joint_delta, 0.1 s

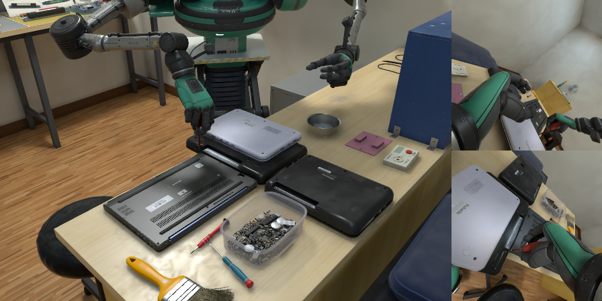R joints 60 55 -65 124 52 -72 30, 435 -119 95, -9 -13 -99, 82 56 -15, 9, tips 15 33 124, 24 59 125, 5 56 125, -10 43 56, -22 42 51. L joints -66 59 31 138 41 22 95, 363 211 207, 36 -93 -2, -93 -36 -3, 42, tips 15 -18 124, 23 -75 126, 6 -75 125, -10 -40 66, -21 -39 60. Torso joints 228. Base. Camera 1373 -137 584, -85 8 -51, 11 99 -2

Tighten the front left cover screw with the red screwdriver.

R517516501450675573159491t501516494i498492497m500494497r500500500l500500500 L500500500500500500500501t500500500i500500500m500500500r500500500l500500500 B500500500
